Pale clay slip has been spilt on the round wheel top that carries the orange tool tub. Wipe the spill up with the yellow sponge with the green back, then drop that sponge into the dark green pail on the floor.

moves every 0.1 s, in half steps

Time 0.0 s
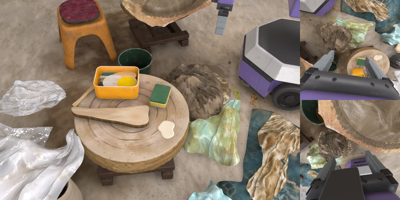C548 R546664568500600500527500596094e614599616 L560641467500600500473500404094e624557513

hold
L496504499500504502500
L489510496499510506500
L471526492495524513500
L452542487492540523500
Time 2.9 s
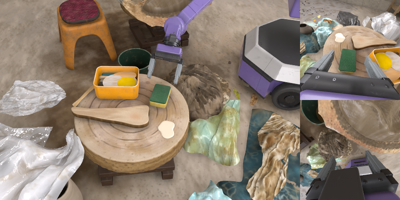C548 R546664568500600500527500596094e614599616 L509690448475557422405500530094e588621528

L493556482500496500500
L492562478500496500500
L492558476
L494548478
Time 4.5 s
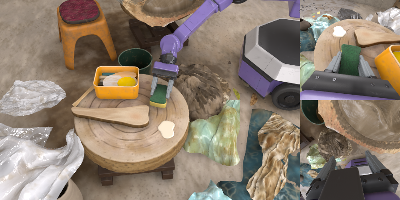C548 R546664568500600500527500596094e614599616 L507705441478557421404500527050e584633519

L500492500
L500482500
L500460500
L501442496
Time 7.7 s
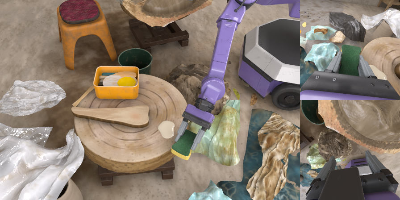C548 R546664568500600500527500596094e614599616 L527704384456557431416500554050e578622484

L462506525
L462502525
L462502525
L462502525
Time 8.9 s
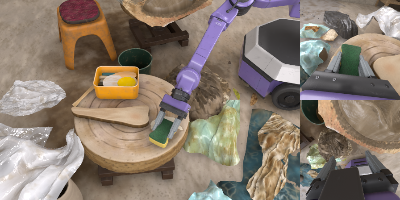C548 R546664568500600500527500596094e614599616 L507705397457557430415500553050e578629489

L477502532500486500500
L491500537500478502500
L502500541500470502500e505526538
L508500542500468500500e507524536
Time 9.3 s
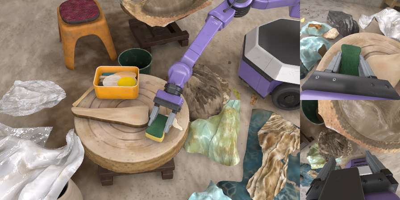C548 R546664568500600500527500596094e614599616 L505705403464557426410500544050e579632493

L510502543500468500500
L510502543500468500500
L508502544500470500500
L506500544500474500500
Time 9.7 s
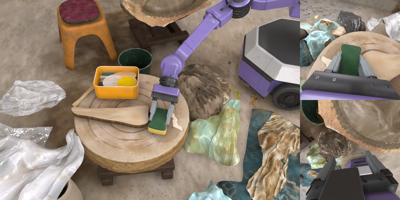C548 R546664568500600500527500596094e614599616 L506705411478557421404500526050e580636497

L504500544500480500500
L504500544500486500500
L506502544500490500500
L505502546
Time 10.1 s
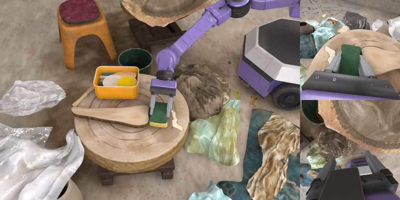C548 R546664568500600500527500596094e614599616 L507705418486557419401500517050e580636499

L503502545500496500500
L504498542
L506484530
L514468511
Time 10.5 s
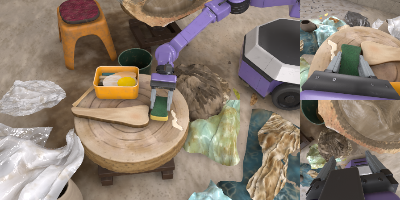C548 R546664568500600500527500596094e614599616 L508705425487557419401500515050e581635505

L533466476502510498500
L555474446502522500500
L577486419500532500500
L584494412498538500500
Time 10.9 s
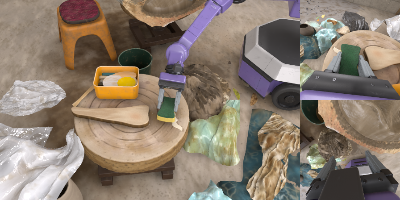C548 R546664568500600500527500596094e614599616 L515700418479558421403499525050e581627511

L589496409498538500500
L587498411500538500500
L583504416500536500500
L573510429500532500500e487474428
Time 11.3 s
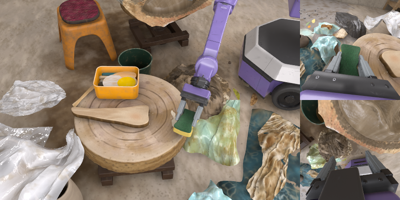C548 R546664568500600500527500596094e614599616 L530700403462557427411500546050e579620505

L552514451500520500500e492490447
L530514473e496500469
L512510490e498506487
Le500506500
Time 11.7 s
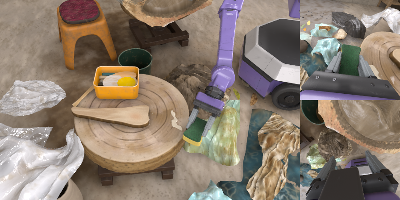C548 R546664568500600500527500596094e614599616 L538702397456557431416500554050e578619498

hold
hold
hold
hold
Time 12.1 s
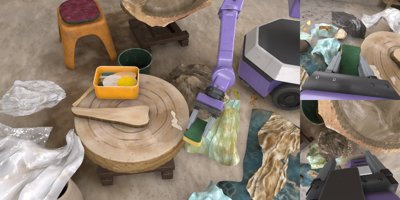C548 R546664568500600500527500596094e614599616 L538703397456557431416500554050e578619499

L501502504
L502504511
L502508523
L502510531500502500500
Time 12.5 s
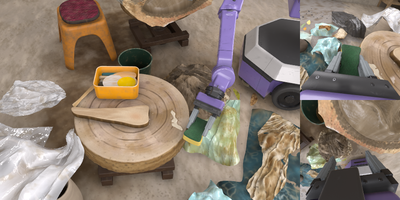C548 R546664568500600500527500596094e614599616 L538703398456557431416500554050e579620500

L499510536
L493510535
L479508533502498500500
L472506529500496500500
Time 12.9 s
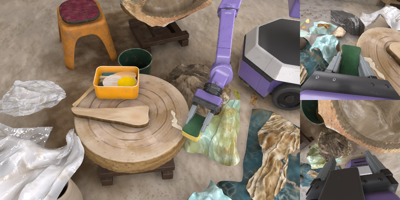C548 R546664568500600500527500596094e614599616 L537705404456557431416500554050e579622505

L464504526500492500500
L465502524500486500500
L463502523500484500500
L465502524500482500500
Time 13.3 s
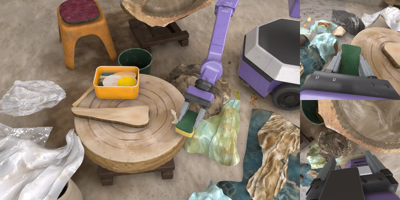C548 R546664568500600500527500596094e614599616 L531705408460557428413500548050e580624509

L465502524500484500500
L465502524500484500500
L465502524500482500500
L464502526500482500500
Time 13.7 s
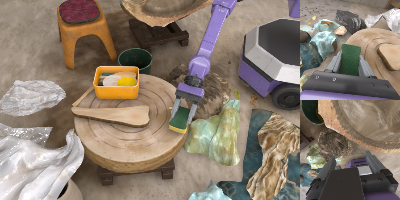C548 R546664568500600500527500596094e614599616 L525705412468557425408500539050e581627512

L465502524500482500500
L465502524500484500500
L465500524500484500500
L465500524502484500500
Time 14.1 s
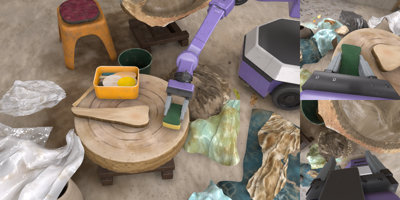C548 R546664568500600500527500596094e614599616 L519705416476557422405500530050e582631512

L465500522500482500500
L467500522500482502500
L468502526500484500500
L472500529500484500500
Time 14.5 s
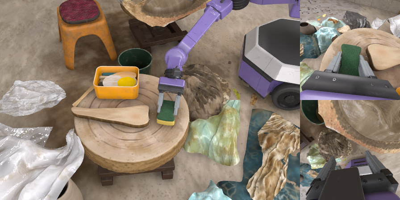C548 R546664568500600500527500596094e614599616 L513705420484557419402500520050e581634509

L479500535
L488502540
L498502542
L501502545
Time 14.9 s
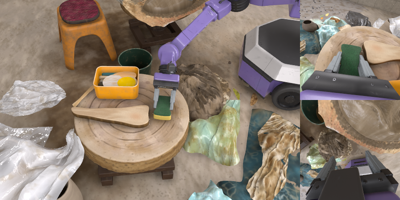C548 R546664568500600500527500596094e614599616 L510705427488557419401500515050e582635509

L503500545
L504498544502500500500e510496532
L503482539504506499500
L500460531507514497500
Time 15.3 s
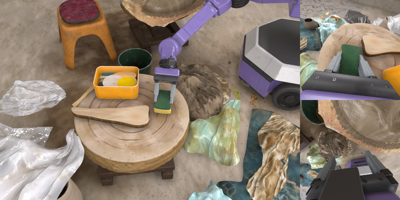C548 R546664568500600500527500596094e614599616 L511705434487558420401500516050e583634515

L499432518511522494500
L496416509514530492500
L494410509518536491500
L496416511518540489500
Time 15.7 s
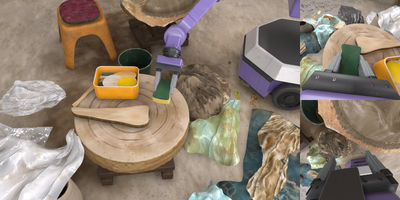C548 R546664568500600500527500596094e614599616 L510692437477564427405502532050e584617519

L498436520520544490500
L499456524523546488500
L499472528523548488500
L498478530523546488500
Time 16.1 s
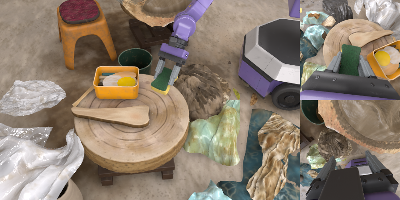C548 R546664568500600500527500596094e614599616 L510683441464575444417502556050e586595512

L499484526518536491500
L498488520513526494500
hold
L499498504504506499500
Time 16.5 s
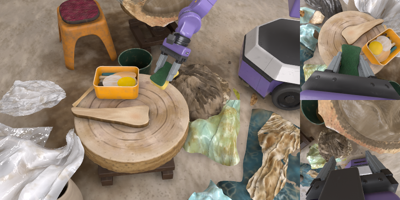C548 R546664568500600500527500596094e614599616 L509681444458580458429500570050e589584501

hold
hold
hold
L495500517500506498500
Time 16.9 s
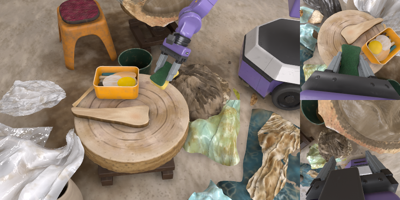C548 R546664568500600500527500596094e614599616 L509681444458581458429500571050e589583500

L488500539500516498500
L477498575500530498500
L467498606500542498500
L458498632501552496500
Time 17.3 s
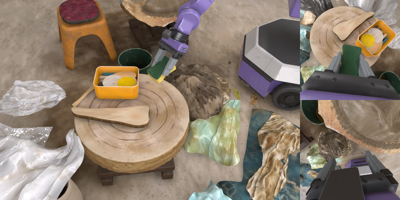C548 R546664568500600500527500596094e614599616 L507681452455581463437500578050e590582501

L453498646501556496500
L453498650501558496500
L455498650501558496500
L455496650501560496500
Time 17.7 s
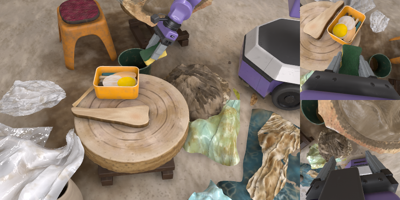C548 R546664568500600500527500596094e614599616 L498680480447583482470502595050e590581500

L457498650503560496500e485518460
L457498650503560496500e477530451
L459498651503560496500e470546445
L460502645501560496500e465564448
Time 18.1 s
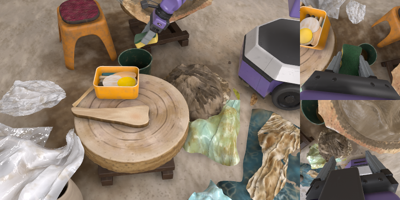C548 R546664568500600500527500596094e614599616 L490680506446584502506502600050e587585494

L464510636503560496500e461586450
L465522617504558501500e461600458
L469538598507552507500e468606467
L469560577512534523500e475598481
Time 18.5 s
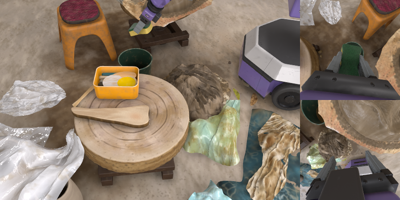C548 R546664568500600500527500596094e614599616 L484683528451585521539501592050e581601487

L469582563519516538500e480590496
L475596546524504545500e488570522
L486602532524502543500
L492604519525502541500
